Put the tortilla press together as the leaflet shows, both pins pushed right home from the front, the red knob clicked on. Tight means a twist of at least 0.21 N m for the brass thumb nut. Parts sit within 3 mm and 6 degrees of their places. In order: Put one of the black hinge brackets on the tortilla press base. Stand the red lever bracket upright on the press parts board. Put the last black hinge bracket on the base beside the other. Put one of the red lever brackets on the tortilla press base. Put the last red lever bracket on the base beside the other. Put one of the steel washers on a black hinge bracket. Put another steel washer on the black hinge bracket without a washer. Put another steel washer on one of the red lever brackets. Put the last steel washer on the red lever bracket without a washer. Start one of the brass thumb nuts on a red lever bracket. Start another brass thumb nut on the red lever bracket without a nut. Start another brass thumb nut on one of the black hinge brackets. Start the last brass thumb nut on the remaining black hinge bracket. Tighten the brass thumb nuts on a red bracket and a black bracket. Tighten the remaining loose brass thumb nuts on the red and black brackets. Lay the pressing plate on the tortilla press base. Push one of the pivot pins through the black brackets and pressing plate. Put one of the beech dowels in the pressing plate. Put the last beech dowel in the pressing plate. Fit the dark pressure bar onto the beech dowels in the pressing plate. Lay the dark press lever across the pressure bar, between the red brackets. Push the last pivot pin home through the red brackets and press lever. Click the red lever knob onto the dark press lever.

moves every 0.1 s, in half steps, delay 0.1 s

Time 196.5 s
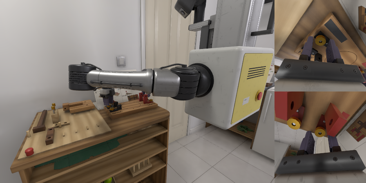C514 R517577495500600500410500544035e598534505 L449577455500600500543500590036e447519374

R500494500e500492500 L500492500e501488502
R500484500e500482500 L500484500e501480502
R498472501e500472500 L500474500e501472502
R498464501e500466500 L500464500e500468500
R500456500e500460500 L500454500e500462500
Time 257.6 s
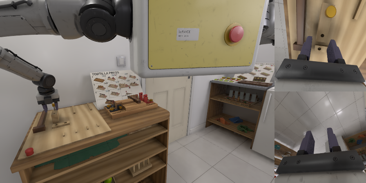C514 R612526460500600501490499599035e676478407 L374570417485596525586500551040e382478338

L439536498
L464532508
L484522508
L495510504
hold
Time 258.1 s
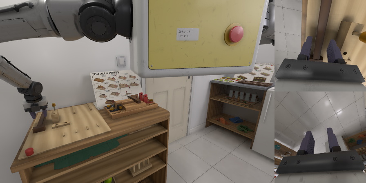C514 R612526460500600501490499599035e676478407 L359578415484595527586500551040e382482342

hold
hold
L500516500
L500534500
L502538499
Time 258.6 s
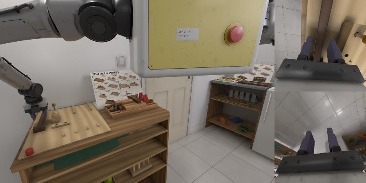C514 R612526460500600501490499599035e676478408 L359581416484595526586500551040e382483343

L502530499
L500524500
L500520500e500506517
L500512500e501502508
L499502503e501500502
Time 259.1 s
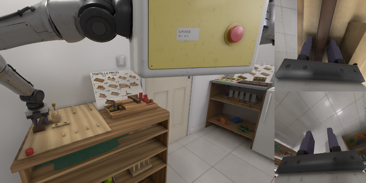C514 R612526460500600501490499599035e676478408 L359588415484595526586500551040e383488346

hold
hold
hold
L500500500500500500460
hold
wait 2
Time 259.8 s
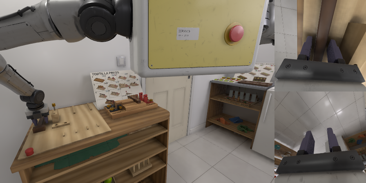C514 R612526460500600501490499599035e676478408 L359589416484595527586500551040e383488347

hold
hold
hold
hold
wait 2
L500476500
